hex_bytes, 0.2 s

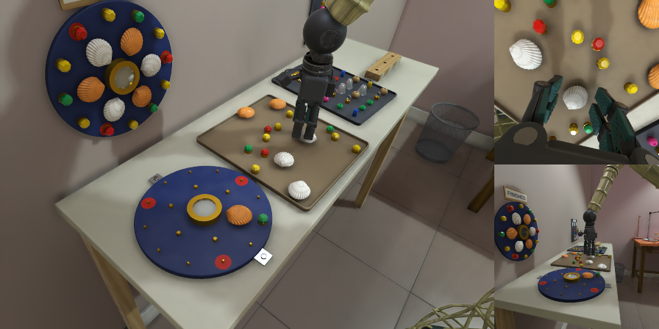R 171 472 656, 0 100 0, 15 0 99, 57. Base. Camera 523, 4 69 73, 100 -6 0

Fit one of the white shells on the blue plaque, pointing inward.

7F981181D8008008007DE800800800
